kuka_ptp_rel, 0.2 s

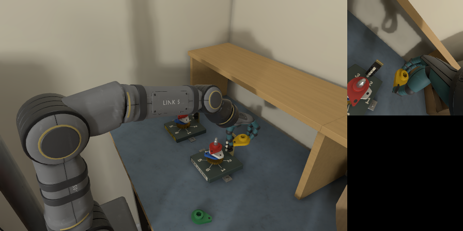R joints -11 -3 -2 110 -19 30 29, 516 56 147, 14 2 -99, 98 -11 14, 49, tips 13 7 104, 21 68 106, 5 69 105. Torso joints 455. Base. Camera 125 -338 584, 35 76 -55, 89 -44 -4

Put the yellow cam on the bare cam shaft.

PTP_REL {A1 -2.20, A2 1.84, A3 4.61, A4 -3.03, A5 -11.09, A6 12.32, A7 24.56}
GRIP(34.1)
